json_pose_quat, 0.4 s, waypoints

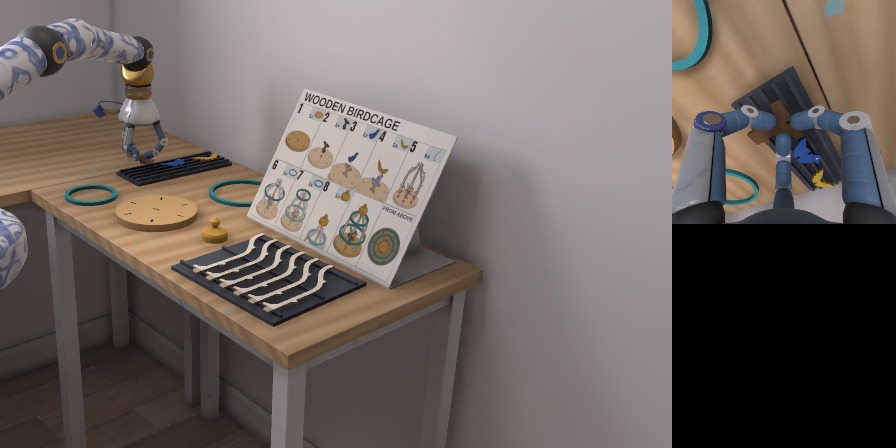R 616 334 845, -1 1 -100, 82 57 0, 19, tips 0 -19 132, 15 8 133, -14 7 133. Base. Camera -220 -1385 1478, 60 70 -38, 78 -63 6
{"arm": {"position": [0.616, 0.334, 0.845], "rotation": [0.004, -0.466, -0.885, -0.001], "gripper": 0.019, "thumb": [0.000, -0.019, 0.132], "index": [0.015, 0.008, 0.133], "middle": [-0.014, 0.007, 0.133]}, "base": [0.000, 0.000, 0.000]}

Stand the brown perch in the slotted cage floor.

{"arm": {"position": [0.627, 0.269, 0.871], "rotation": [-0.086, -0.531, -0.841, -0.064], "gripper": 0.003, "thumb": [0.000, -0.014, 0.130], "index": [0.007, 0.004, 0.127], "middle": [-0.006, 0.004, 0.127]}}
